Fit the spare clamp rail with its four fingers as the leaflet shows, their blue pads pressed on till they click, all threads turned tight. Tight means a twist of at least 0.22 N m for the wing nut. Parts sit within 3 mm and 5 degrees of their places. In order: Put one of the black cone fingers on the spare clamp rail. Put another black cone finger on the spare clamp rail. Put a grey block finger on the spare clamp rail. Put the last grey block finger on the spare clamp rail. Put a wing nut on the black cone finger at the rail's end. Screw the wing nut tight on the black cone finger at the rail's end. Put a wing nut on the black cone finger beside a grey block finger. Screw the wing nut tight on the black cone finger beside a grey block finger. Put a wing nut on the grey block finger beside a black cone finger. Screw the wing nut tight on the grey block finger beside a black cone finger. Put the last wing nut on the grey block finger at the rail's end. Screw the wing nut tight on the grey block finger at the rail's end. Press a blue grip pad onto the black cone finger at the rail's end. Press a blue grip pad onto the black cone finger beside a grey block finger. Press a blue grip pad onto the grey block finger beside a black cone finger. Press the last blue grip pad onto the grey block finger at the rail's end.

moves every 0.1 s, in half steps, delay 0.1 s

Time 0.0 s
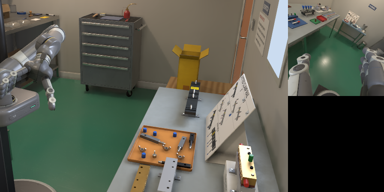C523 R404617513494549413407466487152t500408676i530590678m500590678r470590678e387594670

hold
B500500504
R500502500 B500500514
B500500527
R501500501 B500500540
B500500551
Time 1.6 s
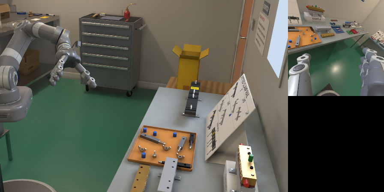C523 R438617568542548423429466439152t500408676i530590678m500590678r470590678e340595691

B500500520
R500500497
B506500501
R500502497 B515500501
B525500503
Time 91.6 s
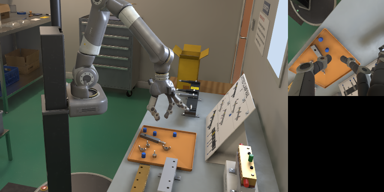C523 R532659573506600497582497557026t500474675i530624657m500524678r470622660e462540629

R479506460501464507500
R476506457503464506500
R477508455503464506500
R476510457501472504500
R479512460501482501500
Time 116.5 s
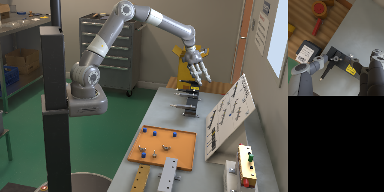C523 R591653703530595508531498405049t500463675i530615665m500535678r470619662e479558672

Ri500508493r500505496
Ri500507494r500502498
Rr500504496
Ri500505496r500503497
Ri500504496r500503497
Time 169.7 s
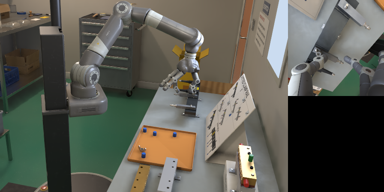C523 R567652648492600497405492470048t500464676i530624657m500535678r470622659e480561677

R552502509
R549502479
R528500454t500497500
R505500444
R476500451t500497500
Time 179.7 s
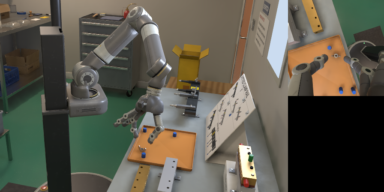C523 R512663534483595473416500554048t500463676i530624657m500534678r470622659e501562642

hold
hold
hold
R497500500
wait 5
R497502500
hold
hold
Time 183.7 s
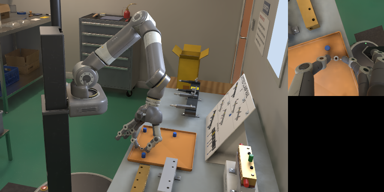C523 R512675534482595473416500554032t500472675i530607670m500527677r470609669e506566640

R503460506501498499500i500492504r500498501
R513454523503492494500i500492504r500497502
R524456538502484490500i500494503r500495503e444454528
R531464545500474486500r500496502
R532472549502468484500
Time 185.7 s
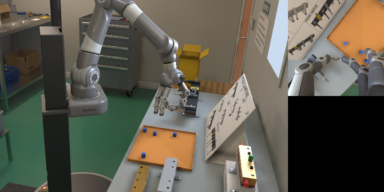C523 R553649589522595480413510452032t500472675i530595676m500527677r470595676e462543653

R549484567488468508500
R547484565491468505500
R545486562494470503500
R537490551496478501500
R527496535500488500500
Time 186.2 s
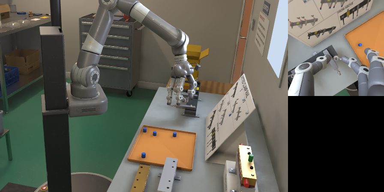C523 R566645607523595477431500428032t500472675i530595676m500527677r470595676e465546660

R515504519
R503512506
R500512503
hold
R499502499
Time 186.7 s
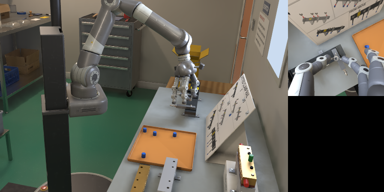C523 R569647611523595479433500426032t500472675i530595676m500527677r470595676e467547661

hold
hold
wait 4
R502504496497500500500
R506510492
R507514493497500500500
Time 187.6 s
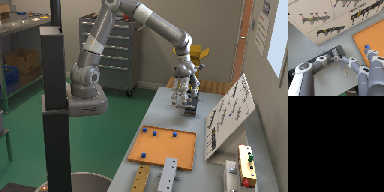C523 R570648611524595478433499426032t500472675i530595676m500527677r470595676e468547661

R504512493
R502508496
R500508497
R499508499
R497508500
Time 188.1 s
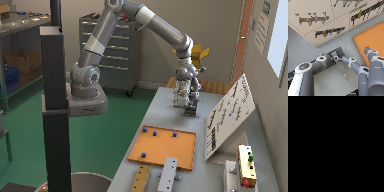C523 R571651609524594477433498426032t500472675i530595676m500527677r470595676e471549662

R497508500
R497508500
R499506501
R499504499
hold
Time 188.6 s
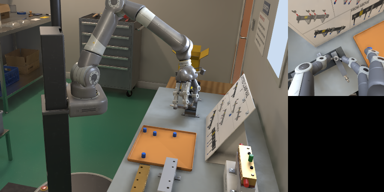C523 R571653609524594477433499426032t500472675i530595676m500527677r470595676e471549663

hold
R497498500t500512496m500480493
Rt500499500m500499500
R499498499t500498500m500501500
Rt500498500m500502500
Rt500497500m500503500
Rt500494500i500508496m500506500r500508496
Rt500494500i500517491r500517491
Ri500517490m500503500r500518489
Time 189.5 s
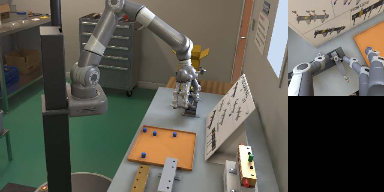C523 R571653609524594477433499426046t500465675i530603673m500534678r470603673e471549663

R497498500500500503500i500516489r500514490
R491498503505500511500i500514489r500511492
R484496504513502520500i500511492r500511491
R477496499515502525500i500507495
R475496496516502526500r500503497
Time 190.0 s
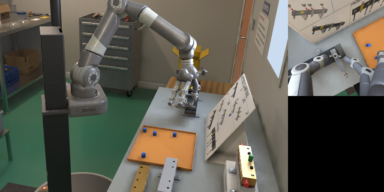C523 R568652610511598483433495426049t500463675i530624658m500535678r470620661e476550660

R476496492516502526500r500505496
R483498485515500525500
R512500483509500516500i500501499
R540500481
R538500467
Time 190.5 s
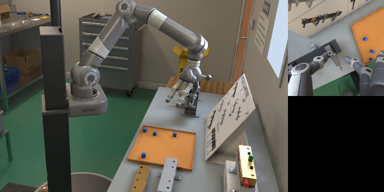C523 R569652607494600493433490426049t500463675i530623659m500535678r470625657e488556655

R519500450i500502498
R489500444
R466498455
R450498481t500501500i500503497
R443500507
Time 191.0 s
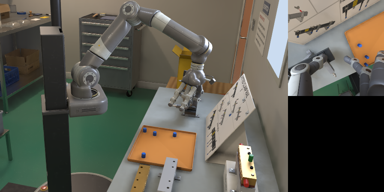C523 R566652596494600493433491426051t500461676i530623659m500535678r470625657e489555651

R458500534t500502500
R480500552
R510500554t500501501
R534502545
R550502519
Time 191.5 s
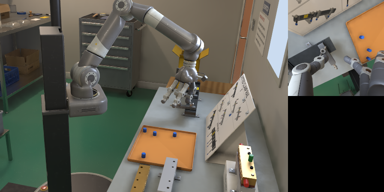C523 R563652607494600493433491426046t500466676i530623659m500535678r470625657e484553655

R554502490t500496501
R538500462
R513500447t500497500
R482500448
R460500461
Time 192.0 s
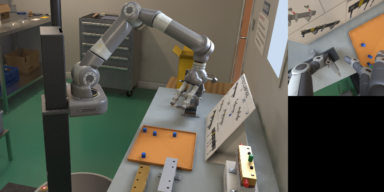C523 R570652599493600493433490426052t500460677i530623659m500535678r470625657e492557652

R447498487
R447498514t500503499
R463500540
R487500556t500503499
R517502553
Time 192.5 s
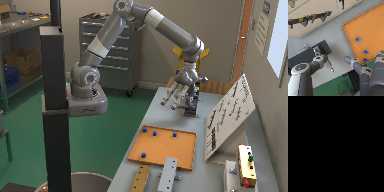C523 R560652603494600493433491426048t500464675i530623659m500535678r470625657e482551654

R540502539
R553502510t500498501
R552502482t500497501
R531500457t500497501
R506500445
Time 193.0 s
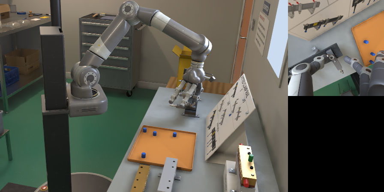C523 R571652604493600493433490426050t500462676i530623659m500535678r470625657e492558654

R476500451t500499500
R454498466
R445498494t500502500
R448500521
R470500544
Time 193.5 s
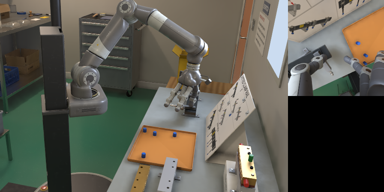C523 R561652598494600493433491426051t500461676i530623659m500535678r470625657e485552652

R495500556t500502499
R524500549
R544502533t500499500
R554502505t500497501
R546502476
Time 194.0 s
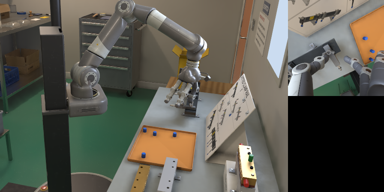C523 R568652607494600493433490426047t500465675i530623659m500535678r470625657e488555655

R524500453t500496501
R499500443
R470500454
R453498473
R445498502t500503499
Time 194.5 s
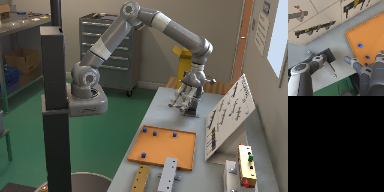C523 R566653596494600493433491426053t500459677i530623659m500535678r470625657e489555651

R452500528
R474500549t500504499
R501500557
R521502543
R532504525t500498501
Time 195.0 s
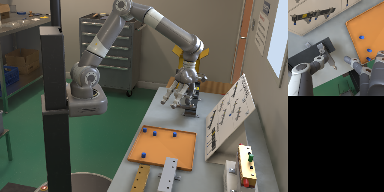C523 R562653606494600493433491426047t500465675i530623659m500535678r470625657e483552655

R535504508t500497501
R531504495
R525502485t500496501
R519502477t500494501
R511500476t500495501
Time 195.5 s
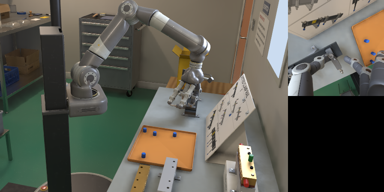C523 R569654606493600493434491426050t500462676i530623659m500535678r470625657e490556655

R505498479
hold
Rt500502500
Rt500504499
Rt500505499
Rt500507499
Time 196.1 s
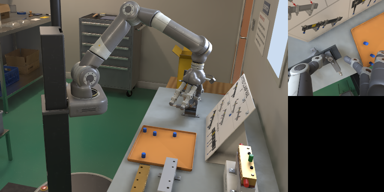C523 R570653604494600493434491425055t500457677i530623659m500535678r470625657e491557654

R499498501t500508499
R497496511t500508499
R497496508t500508498
R497496503
Rt500504499
hold
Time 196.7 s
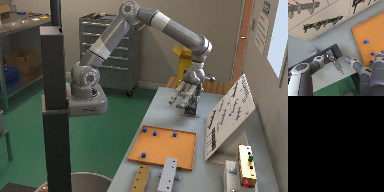C523 R570653606494600493433491426048t500464675i530623659m500535678r470625657e490557655

hold
R497496500t500502500
R497488500t500501500e500488503
R499478499e501478501
R499472499e503472500
R499468499t500498500e500466500
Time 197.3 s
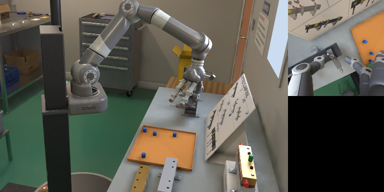C523 R570649606494600493433491426047t500465675i530623659m500535678r470625657e490552655

R497460500e500460500
R497452500e499458501
R497446500e497456500
R499450499e499458499
R499456499e500460500
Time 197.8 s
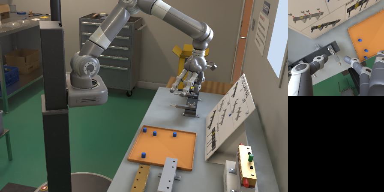C523 R570635606494600493433491426049t500463675i530623659m500535678r470625657e489540655

R497462500e501462501
R499464501e501462501
R499462499e500462500
R499460499e500462500
R497458500e500462500
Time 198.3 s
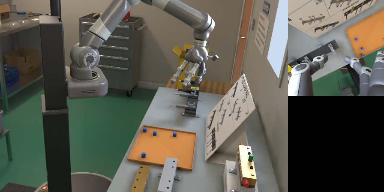C523 R570625606494600493433491426049t500463675i530623659m500535678r470625657e489530655

R497460500e500462500
R499462499e501462501
R499464499e501462501
R497462500e501462501
R497458500e500460500
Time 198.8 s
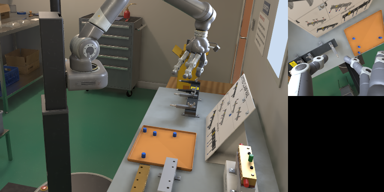C523 R570614606494600493433491426049t500463675i530623659m500535678r470625657e489519655

R497458500e500460500
R499462499e501462501
R499460499e501462501
R499460499e500460500
R497460500e500460500
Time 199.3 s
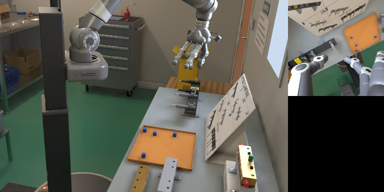C523 R570603606494600493433491426049t500463675i530623659m500535678r470625657e489507655

R497458500e500460500
R497458500e500460500
R499460499e501460501
R499460499e501460501
R499458499e500460500
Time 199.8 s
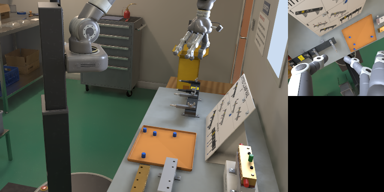C523 R570591606494600493433491426049t500463675i530623659m500535678r470625657e489496655

R497460500e500460500
R497460500e501460501
R497458500e501460501
R497460500e501460501
R497464500e501462501
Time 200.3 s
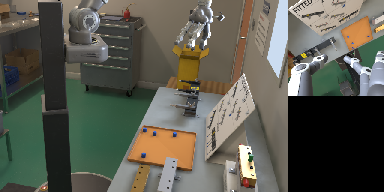C523 R570580606494600493433491426049t500463675i530623659m500535678r470625657e489485655

R499472499e504464502
R499480499e504474502
R497488500e501486501
Re499496501
hold
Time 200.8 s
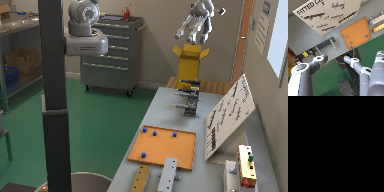C523 R570575606494600493433491426049t500463675i530623659m500535678r470625657e490479655

hold
hold
B495500500
B482500500
B466500500
B455500500
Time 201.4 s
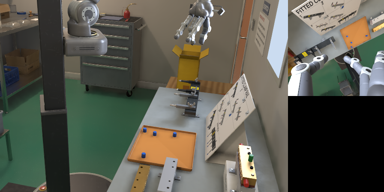C523 R566576605493600493433490426049t500463675i530623659m500535678r470625657e482479652

B453500500
B460500500
R504502502 B474500500
B490500500
hold
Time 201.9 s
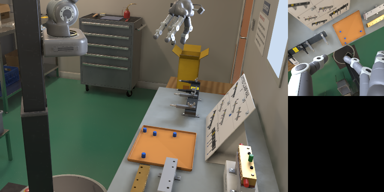C523 R545575598494600493433491426049t500463675i530623659m500535678r470625657e465479647

hold
hold
hold
hold
hold
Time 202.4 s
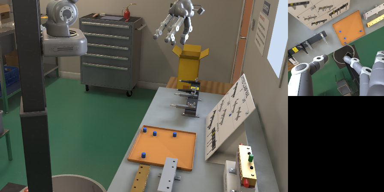C523 R546575598494600493433491426049t500463675i530623659m500535678r470625657e466479647

hold
hold
hold
R491516484
R484536468500498497500t500503500i500502498m500496500
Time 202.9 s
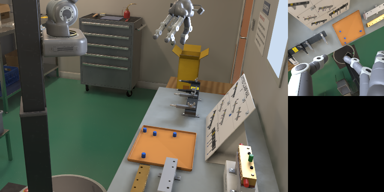C523 R546576598494600493433491426049t500463675i530623659m500535678r470625657e466479647

R477548455502488493500t500511500m500489500
R473552451502478490500t500505499i500501499m500491498r500498502
R473548454499470487500t500501500i500503497m500498500r500499500
R479542460499464487500t500504501m500497501
R480540464496464487500t500503501
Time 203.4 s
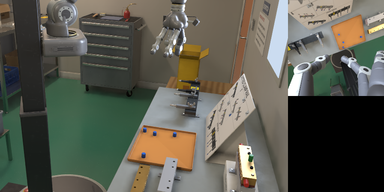C523 R541589586503600493448496415035t500469675i530621660m500527677r470623659e465476639

R480540464493466487500
R478538465493466487500t500505499i500503497m500492498
R480538464492466488500t500514496i500499500m500479492r500502498
R480538464489466488500t500503499i500503497m500495498r500505495
R481538465489466488500t500498501i500505496m500507502r500505496
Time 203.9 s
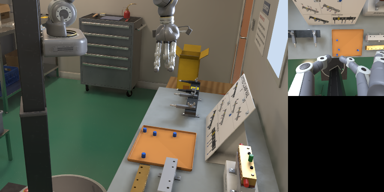C523 R536601576516598491479494402011t500479674i530618663m500512674r470618663e462473630

R480538467488468490500t500495502i500509492
R478540465488468493500i500505496
R480540464487466495500i500502498r500504496
R481540463487466495500
R481540463487466498500i500501499
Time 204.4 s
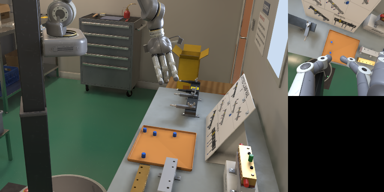C523 R532612566527595487511483402025t500475676i530624658m500523678r470622659e462472616

R479540463487466504500r500504496
R480542464487466507500r500503497
R483542464488468508500
R483540464488468511500
R483538464488468514500r500503497
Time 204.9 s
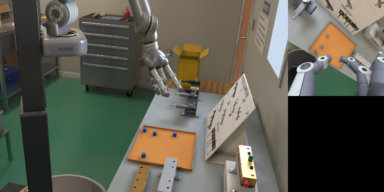C523 R527623556527595484543473414025t500475676i530623658m500523678r470620661e467477603

R484538466490470518500
R484538466491472520500
R484538466492472521500r500503497
R484538466491472522500
R484538466491472522500r500503497
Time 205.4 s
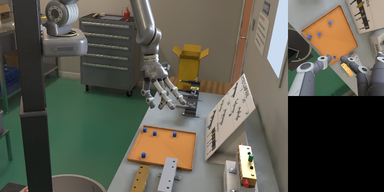C523 R523634546514597482571477433025t500475676i530623658m500523678r470618662e477486601

R484538468491472522500r500507494
R486538467491472522500r500507494
R484540466491472520500r500507493
R484542466491470520500r500503497
R483542464491470520500
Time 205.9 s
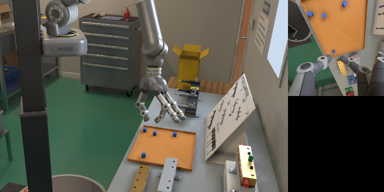C523 R519646537500597475590489457025t500475676i530623658m500523678r470624658e488499600

R483542464491468517500
R481546463491468514500
R480548461493474510500
R480548464494480505500
R487540474
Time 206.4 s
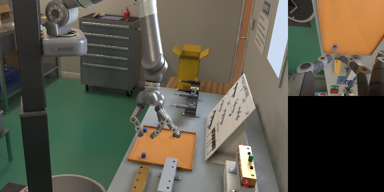C523 R515658526494594467599501484025t500475676i530623658m500523678r470625656e494511595

R492530488499496499500
R496516496
R497506500
hold
hold
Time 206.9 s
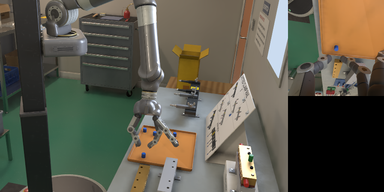C523 R513664523495594466599500488025t500475676i530623658m500523678r470625656e495514593

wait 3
R500512500
R500524500
R499532499500502500500
R497534500
R497532500
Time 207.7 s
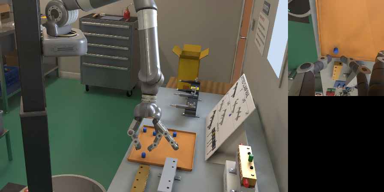C523 R514670523495594466599500487025t500475676i530623658m500523678r470625656e497520592

R499526499
R497518500
R497512500
hold
hold
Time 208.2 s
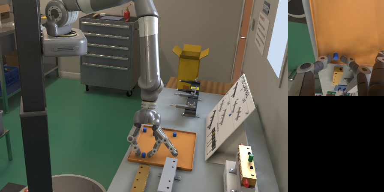C523 R513676523495594466599500487025t500475676i530623658m500523678r470625656e499524591

hold
Rt500504500m500497500
Rm500496500
Rt500505500m500496500
Rt500505500m500496500
Rt500505500m500496500
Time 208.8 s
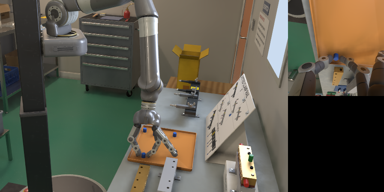C523 R513675523495594466599500487017t500479676i530623658m500519678r470625656e499524591

Rt500505500m500496500
Rt500504498i500501499m500495498r500499501
Rt500513494i500498501m500480491r500494505
Rt500521490i500495505m500468483r500493506
Rt500517492i500492506m500472486r500492506
